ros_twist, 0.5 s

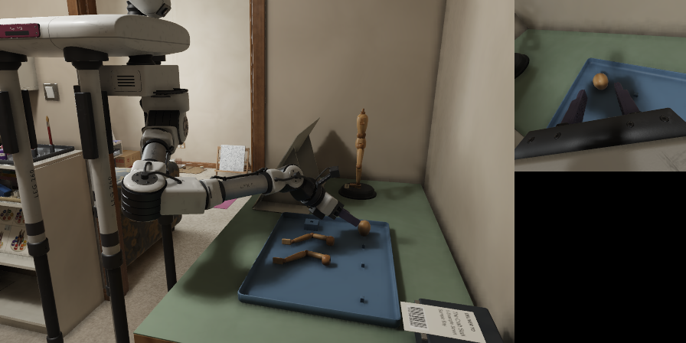R 777 7 64, 71 40 -57, 49 -87 0, 51. Base. Camera 786 -991 477, -25 93 -28, 96 26 -1

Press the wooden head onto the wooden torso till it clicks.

twist: {linear: {x: 0.057, y: 0.032, z: -0.051}, angular: {x: 0.00, y: 0.00, z: 0.00}}
gripper: {position: 0.051}
cmd_vel: {linear: {x: 0.000, y: 0.000}, angular: {z: 0.000}}
